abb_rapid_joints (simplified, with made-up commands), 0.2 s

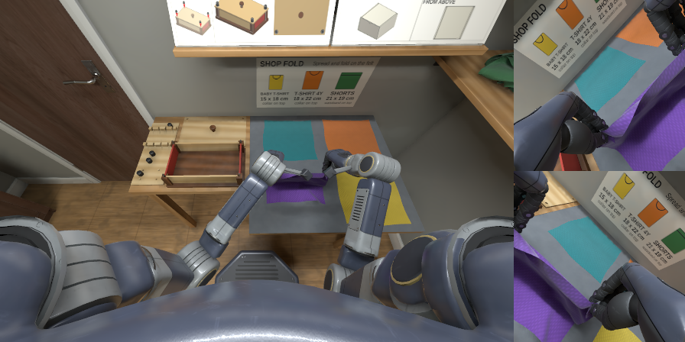R joints 41 3 -23 110 19 -80 -27, 439 -260 127, 0 0 -100, 98 19 0, 0, tips 15 40 124, 22 51 126, 4 46 125, -13 46 122, -28 49 109. L joints -52 18 10 93 -20 -77 27, 439 -68 121, 0 1 -100, -97 23 0, 0, tips 14 -41 125, 22 -52 126, 5 -51 126, -13 -47 122, -28 -49 109. Torso joints 660. Base. Head 0 60. Camera 99 -1 724, 50 0 -87, 0 -100 0
T_ROB_R: MoveAbsJ [41.2,3.2,-23.0,110.0,18.5,-80.1,-26.8], v10, fine, tool0;
T_ROB_R: g_MoveTo 0.0;
T_ROB_R: Set_thumb [15.2,39.6,123.8];
T_ROB_R: Set_index [22.4,51.3,126.0];
T_ROB_R: Set_middle [3.9,46.5,124.6];
T_ROB_R: Set_ring [-12.5,46.5,121.9];
T_ROB_R: Set_little [-27.9,49.2,109.3];
T_ROB_L: MoveAbsJ [-51.6,17.5,10.1,92.6,-20.2,-76.9,26.7], v10, fine, tool0;
T_ROB_L: g_MoveTo 0.0;
T_ROB_L: Set_thumb [13.6,-41.0,125.1];
T_ROB_L: Set_index [22.2,-51.8,126.1];
T_ROB_L: Set_middle [4.7,-50.8,125.5];
T_ROB_L: Set_ring [-12.8,-46.9,121.8];
T_ROB_L: Set_little [-28.0,-49.3,109.3];
Set_torso [659.9];
Set_base [0.0,0.0,0.0];
Set_head [0.1,60.1];

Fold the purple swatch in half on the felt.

T_ROB_R: MoveAbsJ [40.5,4.2,-23.3,106.6,18.5,-77.1,-26.5], v100, fine, tool0;
T_ROB_R: Set_thumb [19.8,73.4,106.0];
T_ROB_R: Set_index [18.0,28.7,114.4];
T_ROB_R: Set_middle [5.0,37.8,120.1];
T_ROB_R: Set_ring [-12.5,47.0,121.9];
T_ROB_R: Set_little [-27.8,49.5,109.3];
T_ROB_L: MoveAbsJ [-50.4,18.2,10.6,89.3,-19.9,-73.8,26.1], v100, fine, tool0;
T_ROB_L: Set_thumb [20.0,-79.0,104.7];
T_ROB_L: Set_index [18.6,-28.9,115.6];
T_ROB_L: Set_middle [4.9,-40.5,120.0];
T_ROB_L: Set_ring [-12.8,-46.8,121.8];
T_ROB_L: Set_little [-27.9,-49.5,109.3];
